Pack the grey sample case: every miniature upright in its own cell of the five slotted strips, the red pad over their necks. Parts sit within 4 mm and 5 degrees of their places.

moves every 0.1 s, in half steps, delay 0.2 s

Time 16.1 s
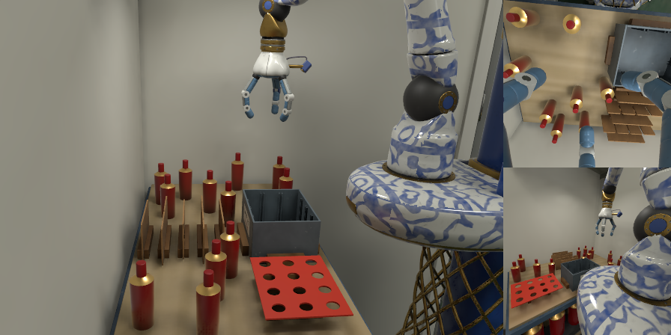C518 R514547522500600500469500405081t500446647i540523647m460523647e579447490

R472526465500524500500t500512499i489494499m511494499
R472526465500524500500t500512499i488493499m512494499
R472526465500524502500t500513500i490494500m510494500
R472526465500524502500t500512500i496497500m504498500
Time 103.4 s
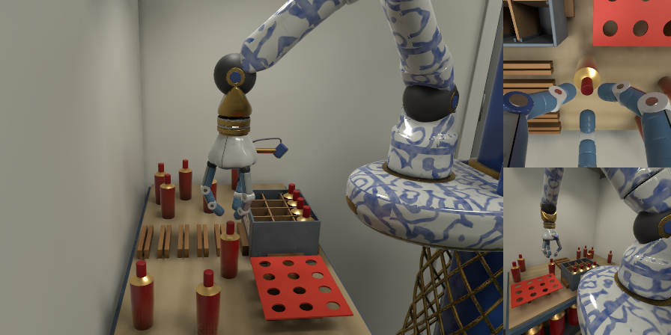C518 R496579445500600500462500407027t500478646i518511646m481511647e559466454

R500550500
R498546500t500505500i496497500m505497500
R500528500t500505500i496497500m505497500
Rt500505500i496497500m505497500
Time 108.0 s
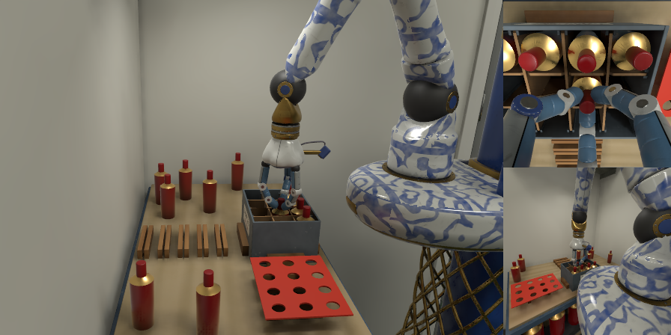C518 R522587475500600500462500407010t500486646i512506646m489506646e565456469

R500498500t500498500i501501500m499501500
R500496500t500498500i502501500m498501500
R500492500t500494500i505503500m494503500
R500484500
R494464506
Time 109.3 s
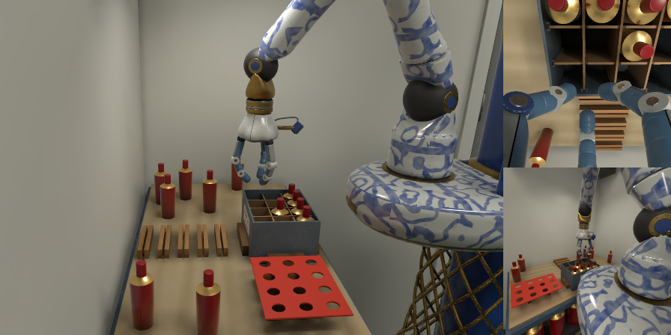C518 R506578492501600500462500407027t500478646i519511647m481511647e560457475

R428500580e444538533
R430500578e448540535
R434500574e452542535
R449500557
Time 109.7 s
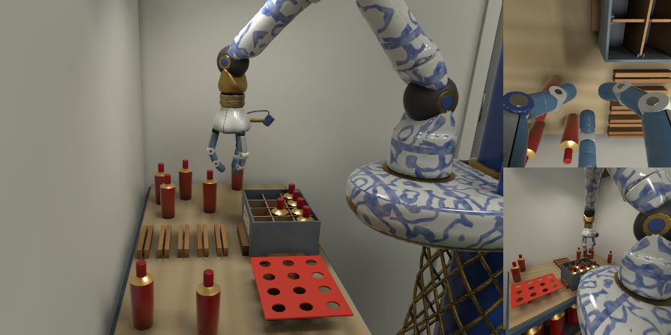C518 R490578509501600500462500407027t500478646i519511647m481511647e547465481

R466502538
R481504519
R492506508
R498504500
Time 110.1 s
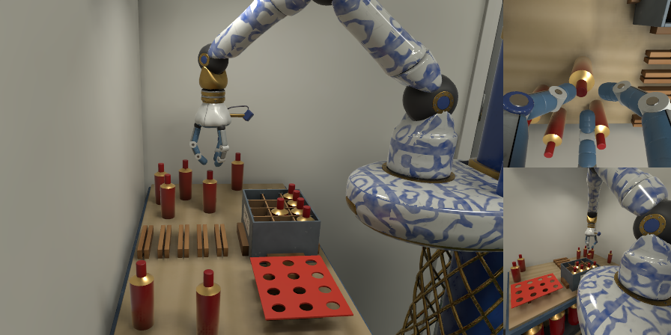C518 R479578522501600500462500407027t500478646i519511647m481511647e539472487

hold
hold
hold
R500526500t500505500i496497500m505497500
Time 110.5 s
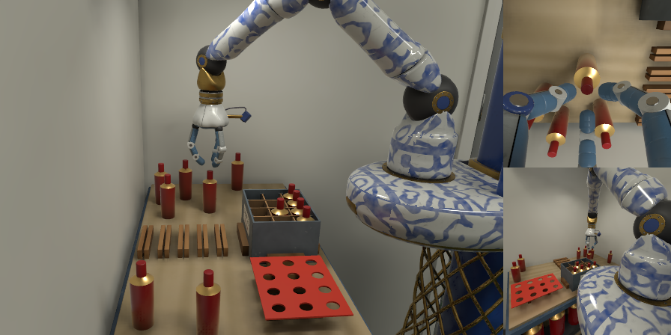C518 R478579523500600500462500407027t500478646i519511647m481511647e538473488

R500550500
R500548500t500505500i496497500m505497500
R500528500t500505500i495498500m505497500
R502512500t500505500i495498500m505497500
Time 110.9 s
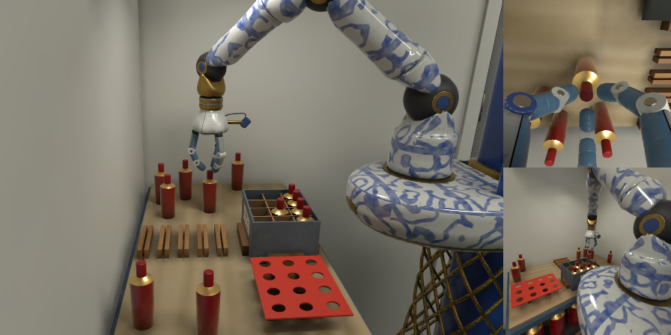C518 R478585523500600500462500407021t500482647i517509647m484509647e536476488

Rt500505500i495498500m505497500
Rt500501500i499499500m502498499
Rt500505497i493496496m508495495
Rt500510494i487492491m514491490
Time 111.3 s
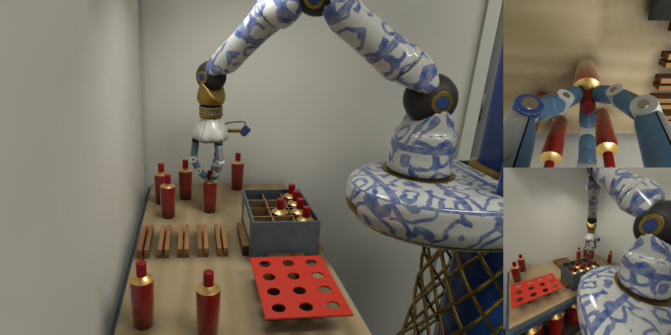C518 R478588523500600500462500407012t500486647i513508648m488507648e535477489

Rt500513492i483490489m518490488
R500496498t500513493i484491490m517491489
R504474496t500510495i487493493m514492492
R510450491t500508496i489494494m512493493
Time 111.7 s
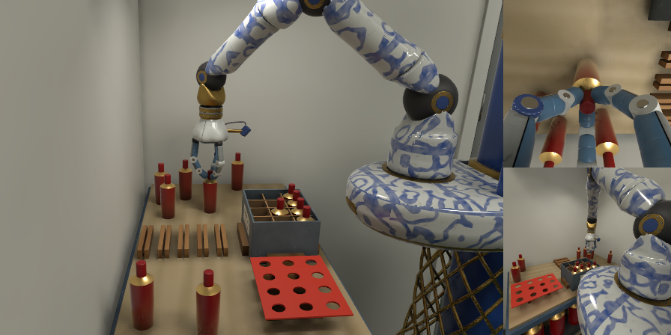C518 R478588523500600500462500407010t500487646i512507646m489506646e534477489

R525428479
R542416466t500509496e561440471
R554410455t500511495i486493492m514493492
R557414451t500512494i484492491m515492491
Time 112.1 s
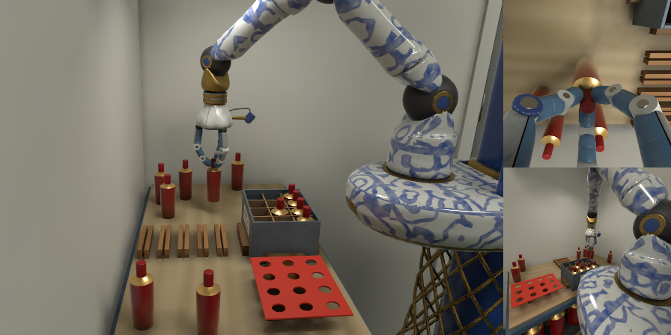C518 R482577519499600500462500407010t500487646i512507646m489506646e540471487

R565428446t500512494i484491490m516492490
R575446438i484490490
R580468432
R584488427
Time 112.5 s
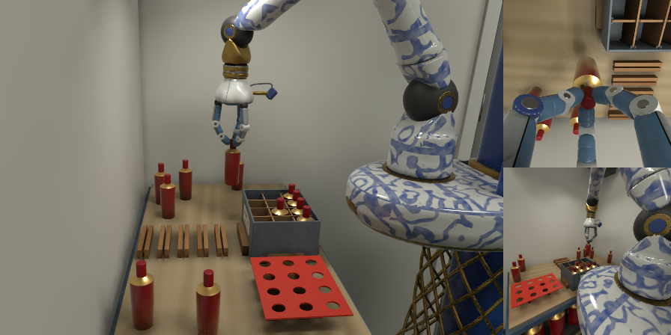C518 R495560509499600500462500407010t500487646i512507646m489506646e558457482

R586498427
R582502429
R565508446
R542516464
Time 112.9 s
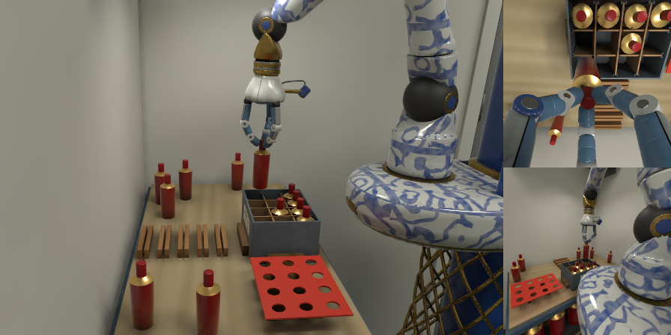C518 R512557493499600500462500407010t500487646i512507646m489505646e577448483

R521516481m516493491
R508512494
hold
hold
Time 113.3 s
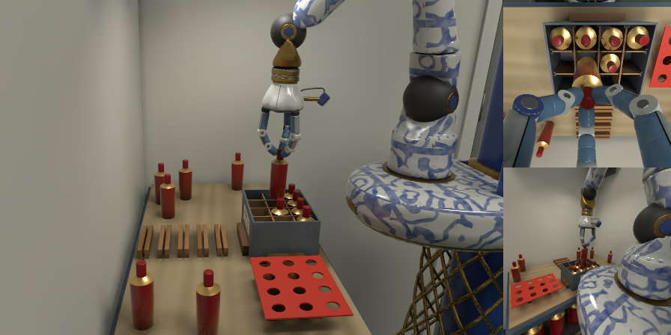C518 R520560487499600500462500407010t500487646i512507646m489506646e584446485

hold
R498520502498500500500
R496544504
R496570502
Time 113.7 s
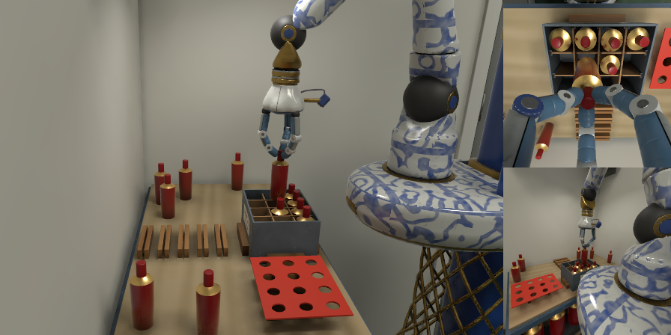C518 R520561487499600500462500407010t500487646i512507646m489506646e584446485

R498584500i484489490m516494492e432526462
R500580500e436528467
R500564500
R502544502
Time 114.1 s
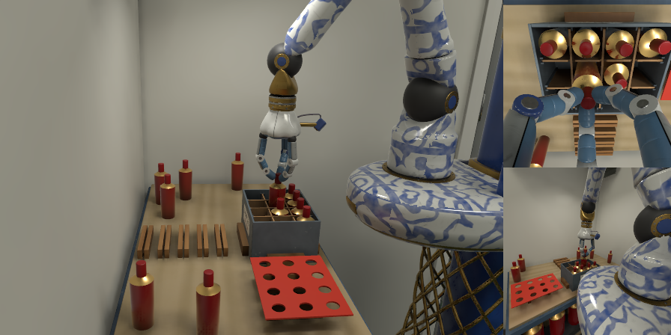C518 R520577487500600499462500407010t500487646i512507646m489506646e572450478

R502526502
R502512500
hold
R500500500
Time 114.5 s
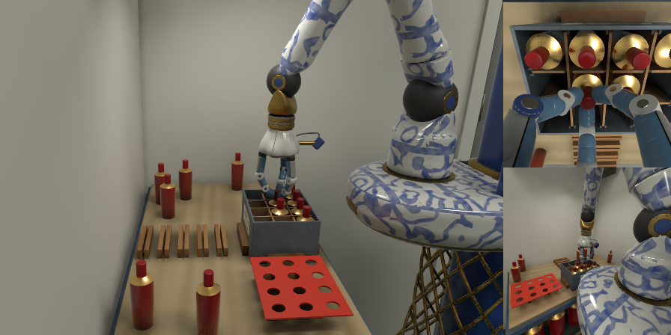C518 R520586487500600499462499407010t500487646i513507646m490506646e564455476

hold
Rt500509496i487492493m512496494
Rt500503499i496497498m504499498
Rt500499500i501500500m499500500
R500498500t500499500i501501500m499501500
Rt500498500i501501500m499501500
Rt500498500i502501500m498501500
R500498500t500494500i504503500m494504500
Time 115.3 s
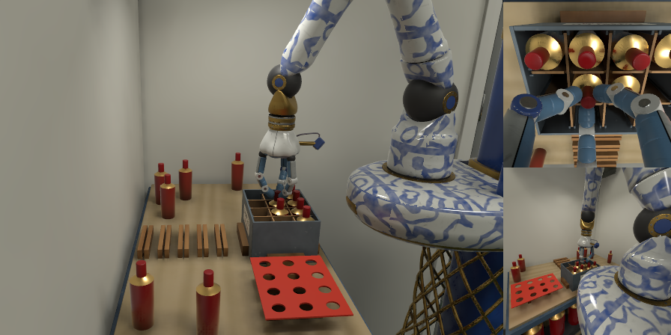C518 R520585487500600499462499407014t500485647i515508647m488507647e564455476

R500492500t500494500i504503500m494504500
R498486496m495503500
R495470484
R488458469500498500500
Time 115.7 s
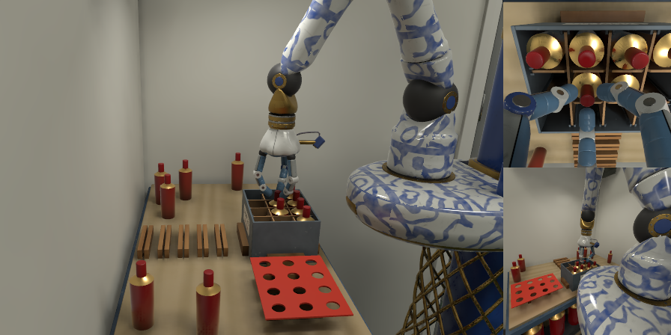C518 R520584487500600499462499407024t500479647i518510647m483510647e564454476

R479468437498496500500
R467488410498494500500
R462500396498494500500
R462500394498494500500e487522447
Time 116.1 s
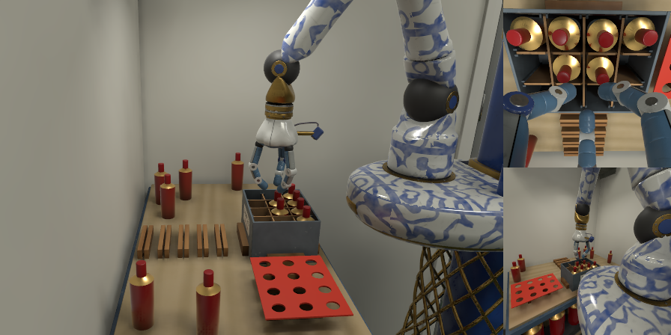C518 R517578477499600498464498407027t500478647i519511647m481511647e569452474

R462500396498494500500
R462500394498494500500
R462500396496494500500
R462500396496494500500
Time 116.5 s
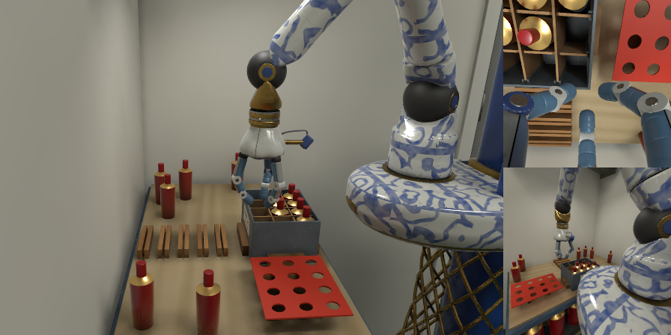C518 R509578454500600498468498405027t500478647i519511647m481511647e567457463

R462500396496494502500
R462500396498494502500e485538451
R462500394498494502500e483544449
R462500394496494500500e479548453
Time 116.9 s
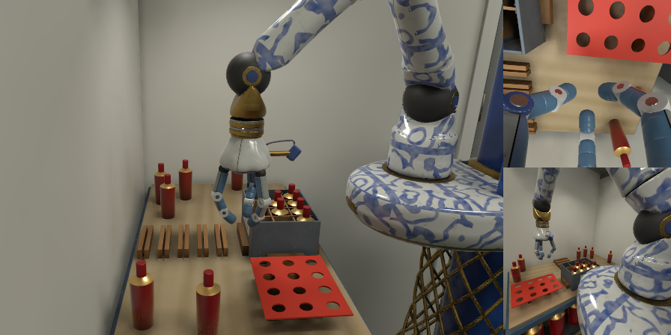C518 R501578432500600497473497404027t500478647i519511647m481511647e563464454

R462500398496494500500
R465500406496494502500
R472502425
R481502449498496502500
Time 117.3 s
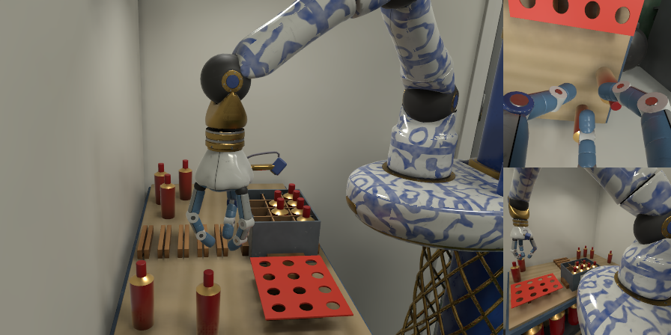C518 R493578409501600496477496403027t500478647i519511647m481511647e559474443

R489504473
R493506488
R498504498
hold
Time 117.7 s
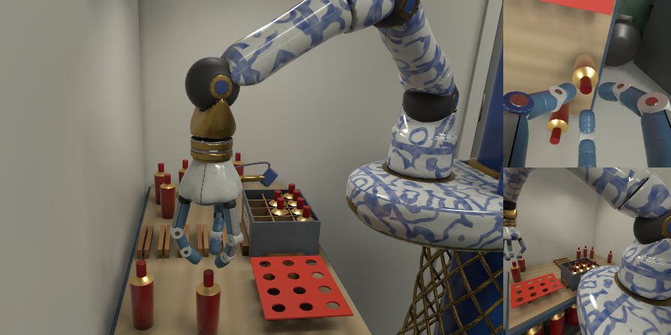C518 R490579399500600495479496402027t500478647i519511647m481511647e555482438

hold
R500528502t500503500i497498500m503499500
R498552502t500505500i495497500m505497500
R498548502t500505500
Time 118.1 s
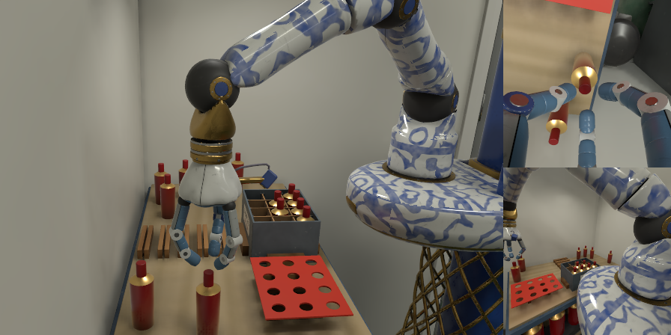C518 R490580399500600495479495402027t500478647i519511647m481511647e555482438

R500528500t500505500i495497500m505497500
Rt500505500i495497500m505497500
R500502500t500505500i495497500m505497500
Rt500499500m501500499
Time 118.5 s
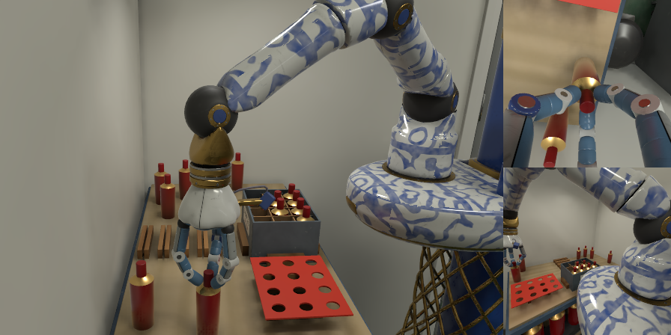C518 R490588399500600495479495402015t500485647i514508647m487508647e553486437

Rt500505498i493496496m507496496
Rt500510495i487492492m513492492
Ri488493492
R502496502
R504476506m512493493
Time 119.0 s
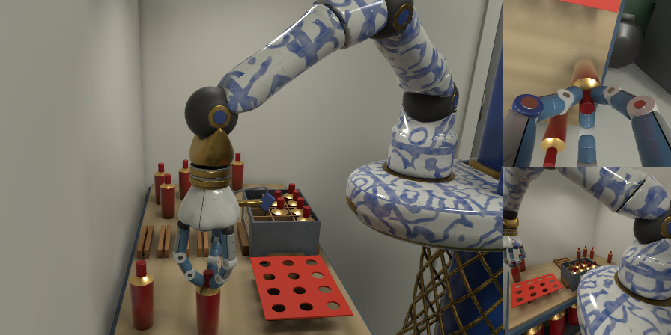C518 R490588399500600495479495402011t500486647i511506647m488507647e553487437

R509454516500502500500
R522444543500504500500
R536442570500506500500t500510495i488493493m513493493e542428536
R545442584500506498500t500511494i486493492m514492492
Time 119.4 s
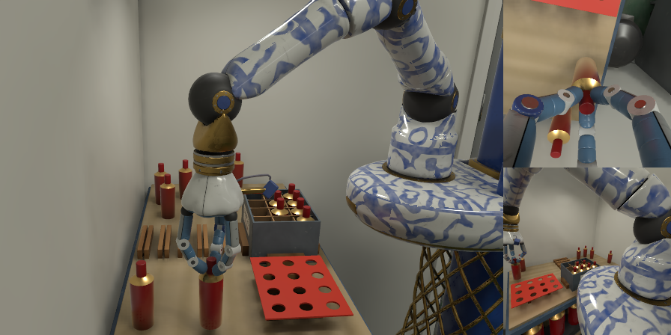C518 R491582402500600495478495403010t500486647i511506647m488507647e555483438

R547444588502506498500t500512493i485492490m516491490
R547446588502506498500t500513493i484491490m516490490
R549448589502508498500
R549452591502508498500t500512494
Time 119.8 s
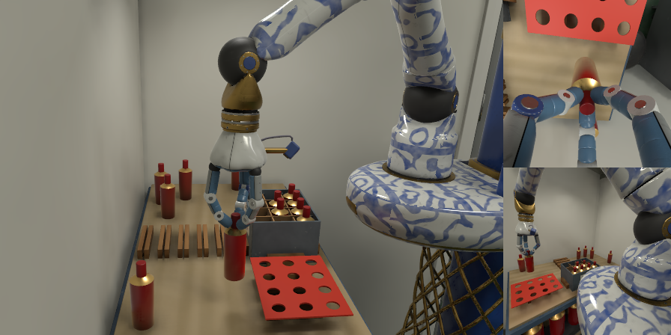C518 R500570420499600494474494404010t500487646i511506646m488507646e564467448

R549460593502508498500
R551472597504508498500
R553480597504506498500
R551490597504506498500
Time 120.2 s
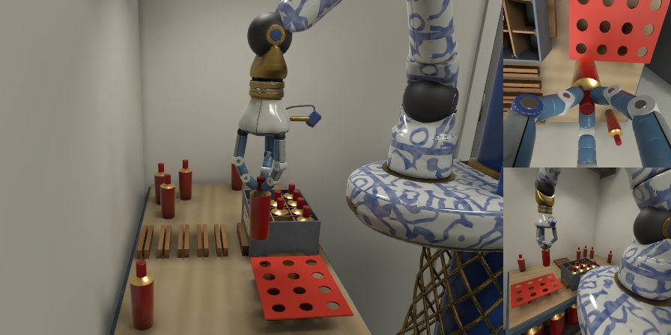C518 R510561439499600494468494405010t500487646i511506646m488507646e574454462

R549496593502508498500
R538502574502506498500
R527506551502504498500
R513508527
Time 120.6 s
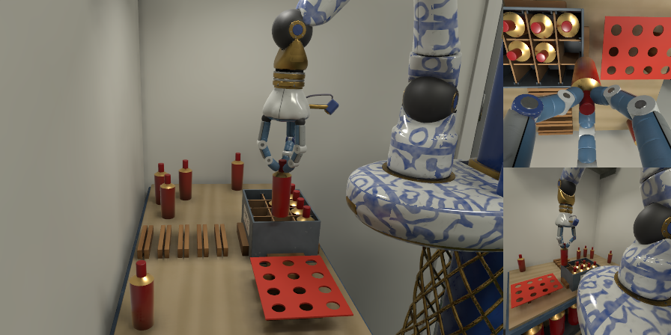C518 R521559459499600495464495407010t500487646i511506646m488507646e584448477

R507506512
R502504504502500500500
hold
hold
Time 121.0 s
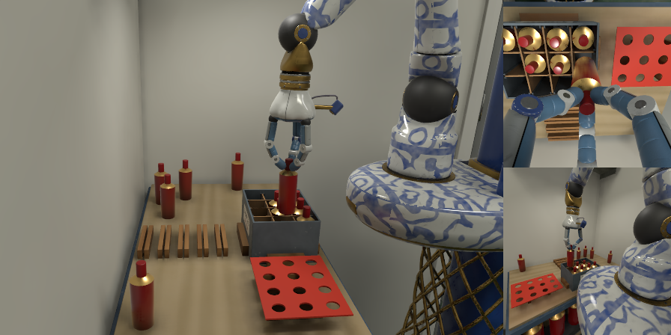C518 R524561464499600496462496407010t500487646i511506646m488507646e586446481

hold
R498520498502500502500
R498546498502500506500e480508467
R500574498
R500588500
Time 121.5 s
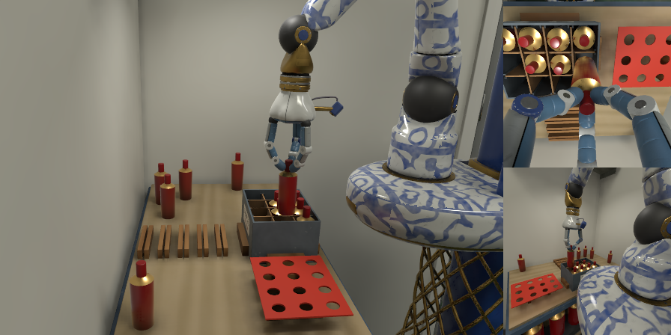C518 R523563464499600497462496407010t500487646i511506646m488507646e585447479

R500586502
R500570502
R500548502
R500528500
